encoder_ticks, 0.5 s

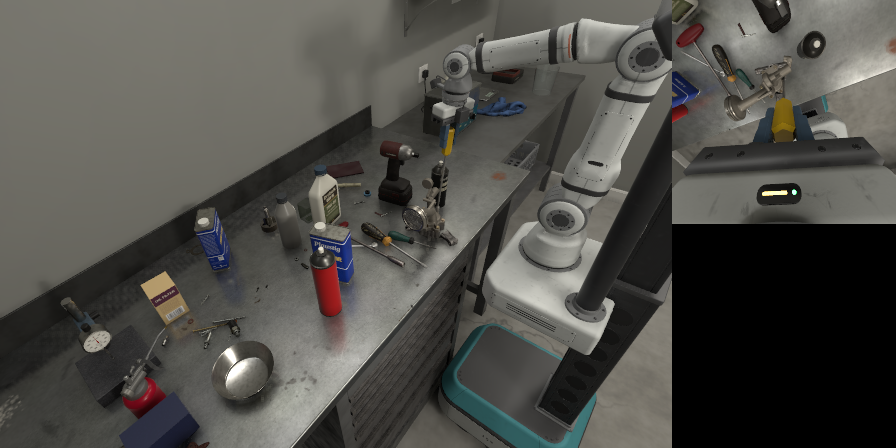R joints -6 -11 116 1 73 -157, 398 38 314, 4 1 -100, -30 -95 -3, 25. Torso joints 526. Base. Camera -59 950 853, 56 -53 -64, -74 -67 -10
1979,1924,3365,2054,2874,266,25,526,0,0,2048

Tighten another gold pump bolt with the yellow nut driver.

1974,1920,3369,2050,2871,273,15,526,0,0,2048
